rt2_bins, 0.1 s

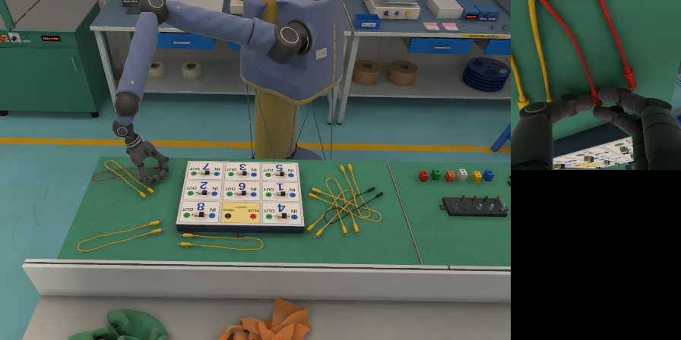R 52 -948 9, 36 23 -90, -25 96 14, 1, tips 0 -14 159, 15 13 160, -15 6 158. Base. Camera 1166 -1551 1194, -50 53 -68, 71 70 2

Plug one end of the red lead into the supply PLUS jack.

0 128 128 132 128 128 128 255 128 131 126 128 126 127 128 126 127 128 128 128
